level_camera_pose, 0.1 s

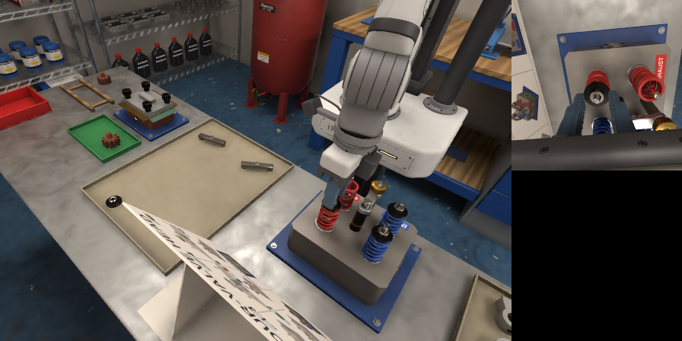R 167 398 370, 0 100 0, 65 0 76, 29. Base. Camera 570, 4 68 73, 100 -6 0
R542599343500600500565500576029 B500500500

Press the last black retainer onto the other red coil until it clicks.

R539594343500600500563500577032
